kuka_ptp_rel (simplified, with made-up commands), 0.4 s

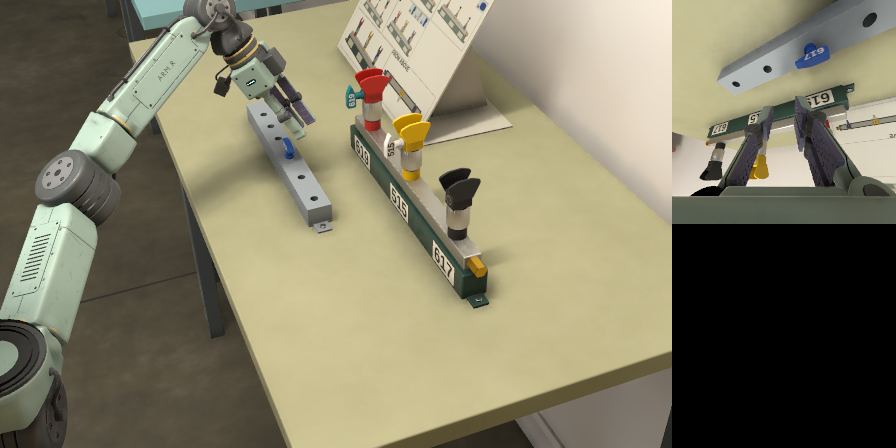R joints -71 104 65 42 -106 -97 49, 754 440 132, 47 -24 -85, 47 88 1, 27. Torso joints 614. Base. Camera 385 -838 921, 25 75 -61, 94 -35 -5

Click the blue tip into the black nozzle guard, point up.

PTP_REL {A1 4.33, A2 6.08, A3 12.03, A4 2.95, A5 6.14, A6 -12.53, A7 20.44}
SET_torso({t1 1.0})
